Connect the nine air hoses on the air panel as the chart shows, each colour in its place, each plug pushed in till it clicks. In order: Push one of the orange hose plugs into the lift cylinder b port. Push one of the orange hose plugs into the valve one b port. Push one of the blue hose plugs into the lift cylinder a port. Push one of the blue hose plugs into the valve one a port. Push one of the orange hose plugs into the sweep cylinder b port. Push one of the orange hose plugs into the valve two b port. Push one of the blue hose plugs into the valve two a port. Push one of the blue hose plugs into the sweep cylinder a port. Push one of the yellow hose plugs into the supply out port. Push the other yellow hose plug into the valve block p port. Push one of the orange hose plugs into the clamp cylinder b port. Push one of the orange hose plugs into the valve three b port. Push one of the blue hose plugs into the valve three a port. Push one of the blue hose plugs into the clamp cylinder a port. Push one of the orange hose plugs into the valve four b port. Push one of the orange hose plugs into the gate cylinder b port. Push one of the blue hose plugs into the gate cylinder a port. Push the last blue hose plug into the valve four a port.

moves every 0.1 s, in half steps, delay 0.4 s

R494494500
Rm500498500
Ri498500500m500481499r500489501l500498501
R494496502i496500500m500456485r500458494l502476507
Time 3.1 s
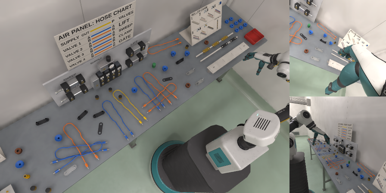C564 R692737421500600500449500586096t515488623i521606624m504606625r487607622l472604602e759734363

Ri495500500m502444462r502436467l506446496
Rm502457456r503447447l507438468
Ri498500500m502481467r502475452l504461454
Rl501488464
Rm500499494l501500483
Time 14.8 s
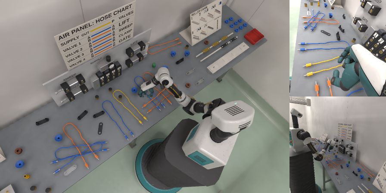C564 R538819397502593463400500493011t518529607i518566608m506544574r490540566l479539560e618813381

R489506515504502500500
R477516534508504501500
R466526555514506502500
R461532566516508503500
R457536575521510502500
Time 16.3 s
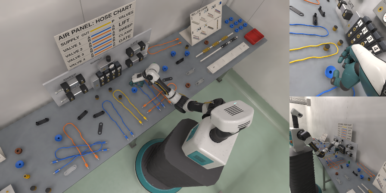C564 R521836428500600490400501503011t518529607i518566608m506544574r490540566l479539560e601808382

Rt500499501i500501502
Rt500493509i498509511
Rt501479517i497524517
Rt500470516i498532513
Rt500470508i500526505
Rt498479501
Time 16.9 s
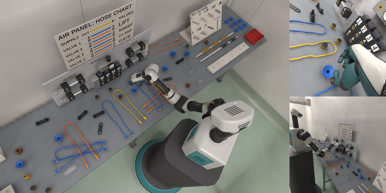C564 R521836428500600491400500504014t518527609i517568612m506544574r490540566l479539560e601808382

Rt497490499i500508499
Rt497494499
hold
Ri500501500
hold
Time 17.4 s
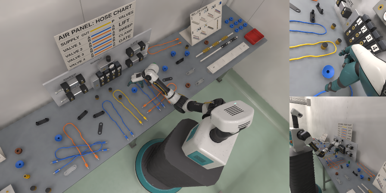C564 R521836428500600491400500504069t516490624i515604624m506544574r490540566l479539560e601808382

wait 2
R500510496t500512502i500490502
R500524496t500514502i500488502
R498538495t500514501i500488501
R499542497i500490500
R499544497i500496500
R501542498i500496500
R500536496t500501498
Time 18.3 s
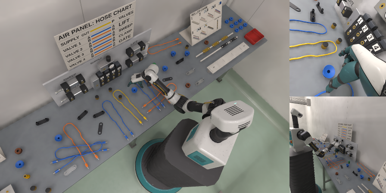C564 R520840428500600491400500504054t515499625i515594626m506544574r490540566l479539560e601809381

R502530496t500499500i500493500
R502524496t501514500i501482499m500500498r500500498l500500498
R501516498t500505500i500495500m500500501r500500499l501500500
R499508497t500500499i500506500m500500501r500500501
R499500497r500500501l500500501
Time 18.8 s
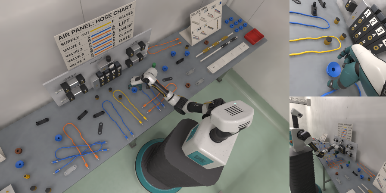C564 R520850428500600491400500504046t515504625i515588626m506544574r490540566l479539560e602810379

Rt500496500
hold
hold
hold
Rt500505500i500496500
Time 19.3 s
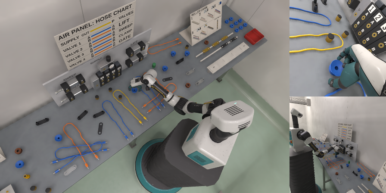C564 R520853428500600491400500504043t515507624i515586626m506544574r490540566l479539560e602810379

hold
Ri500496500
Rt500504500i500496500
Ri500495500
Rt500503500
Rt500503500i500495500
Rt500503500i500495500
Rt500504500i500495500
Rt500504500i500495500
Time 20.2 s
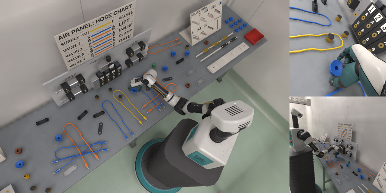C564 R520853428500600491400500504034t515513625i515580626m506544574r490540566l478539560e602810379

Rt500504500i500495500
Rt500504500i500494500
Rt500500499i500499500
Rt500505499i500495499m500500499l501500499
Rt501509499i501491498m500500497r500500497l501500497
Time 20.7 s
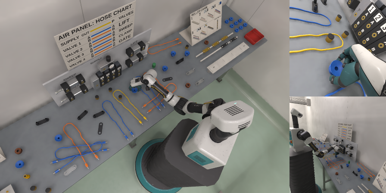C564 R520853428500600491400500504025t515518625i515573626m506544574r490540566l478539560e602810379

Rt501512498i501488497
Rm500500497r500500497
Rt500512498i501488497m500500497r500500497l501501497
Rm500500497
Rm500500497r500500497
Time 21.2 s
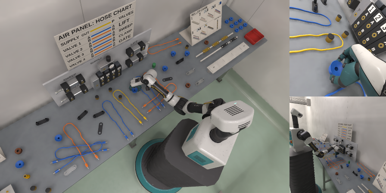C564 R520853428500600491400500504022t515520624i515571625m506544572r490540564l479539557e602810379

Rm500500497r500500497l500500498
hold
Rm500500497r500501497l500500498
hold
Rm500500497l500501498
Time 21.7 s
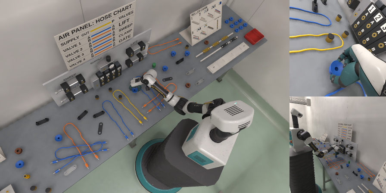C564 R520853428500600491400500504022t515520624i515570625m506544568r490540560l479540554e602810379

hold
R501494498m500501498r500501499
R501490498
R499484502
R498482510r499502499l500501500
R493484523
R491492533
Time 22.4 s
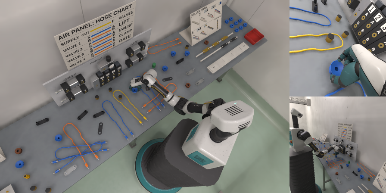C564 R520853428500600491400500504022t515520624i515570625m506545563r490541557l478541551e602810379

R489498537
R491502531
R493504521
R498506510
R501506503
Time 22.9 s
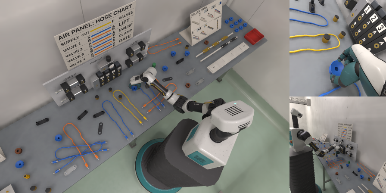C564 R518851434500600491400500504022t515520624i515570625m506545563r490543556l478542551e599806384

R501504498
hold
hold
hold
hold
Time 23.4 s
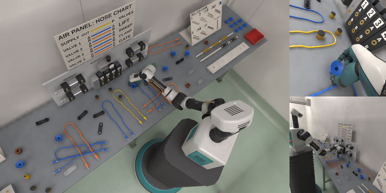C564 R518853437500600491400500504022t515520624i515570625m506545563r490543556l478542551e597804386

hold
hold
R502496496
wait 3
Rt500506499i501494499
Rt500499500i500499500
Rt500498500i500502500
Rt500496500i500504500
Rt500490500i500512500m500499503r500499502l500499501
Rt500485500i500518500m500499507r501497503l500500503
Rt500490500i500513500m500498507r500499505l500499503
Rm500499507r500499503l501498506
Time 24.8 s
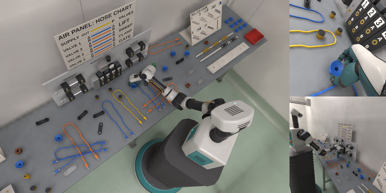C564 R518853437500600491400500504026t515518624i515573625m506545563r490543556l478542551e597804386

Rm500500505r500500502
Rm500501504r500501504l500500503
Rr500500504l500500502
hold
hold
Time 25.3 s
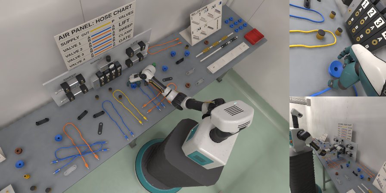C564 R518853437500600491400500504045t515505624i515589625m506543571r490541561l478540556e597804386

Rr500499501l501500501
R501490498
R501480498r500499501l501500501
R501464498r500500501
R502450496
R502436496
